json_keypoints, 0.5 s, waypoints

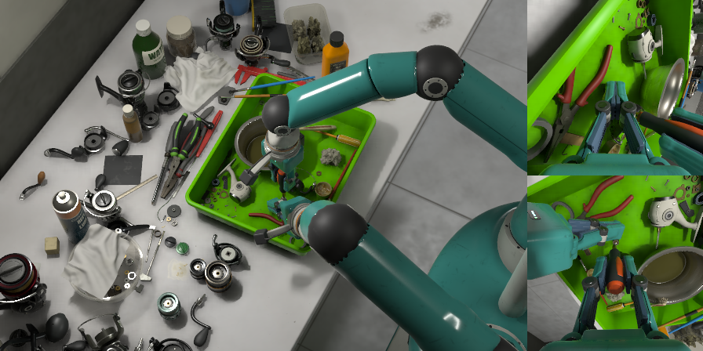R 567 -38 101, 0 0 -100, 97 -24 0, 21. L 572 -12 23, 68 -32 -66, 50 -46 73, 0. Camera 132 734 1658, 26 -42 -87, -87 -49 -3
{"right": {"points": [567.0, -38.0, 221.0, 546.7, -33.3, 101.0, 586.3, -43.2, 100.9]}, "left": {"points": [490.5, 26.2, 102.8, 577.2, -16.2, 30.8, 567.2, -7.0, 16.1]}}

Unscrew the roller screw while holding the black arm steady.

{"right": {"points": [566.3, -38.3, 214.4, 557.6, -33.5, 94.4, 575.3, -43.7, 94.4]}, "left": {"points": [490.4, 25.9, 98.2, 576.3, -16.2, 25.0, 566.2, -6.9, 10.5]}}
